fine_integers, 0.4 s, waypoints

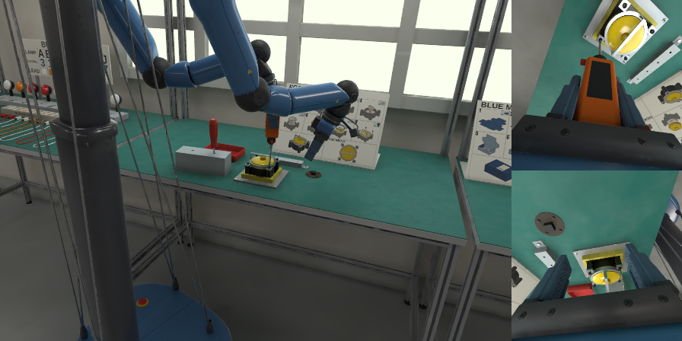R 475 -333 123, -12 36 -92, -95 -30 0, 80. L 398 -222 218, 16 -20 -97, 77 64 -1, 46. Base. Camera -590 -914 567, 73 56 -40, 62 -78 3
47477,-33303,12323,-23166,17070,4604,7970,39783,-22184,21839,12338,26320,-1668,4636,0,0,0

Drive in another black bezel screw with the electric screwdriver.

47421,-33268,12338,-23168,17069,4591,7970,41748,-22981,23706,13225,25844,-1788,3662,-8,9,-3
